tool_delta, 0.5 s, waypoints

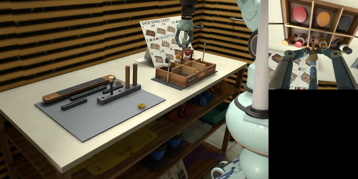R 291 365 1383, 0 100 0, -90 -1 -43, 19, tips 0 -18 146, 15 9 146, -15 9 146. Base. Camera 527, 1 43 91, 100 -2 0

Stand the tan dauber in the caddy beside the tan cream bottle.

R500500517500500500485t500507497i491495495m510495495 B500500500
